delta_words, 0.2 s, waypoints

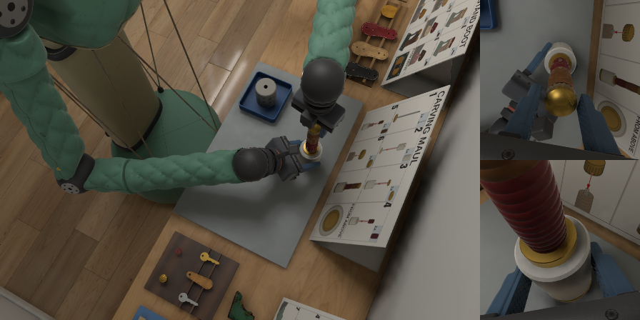R 104 1159 460, 75 57 34, 41 1 -91, 59. L 104 983 461, 0 100 0, 77 0 -64, 40. Camera 1213, -7 93 36, 100 8 0

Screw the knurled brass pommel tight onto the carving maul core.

R right 0 tipaway 0 close 10 L right 1 tipaway 0
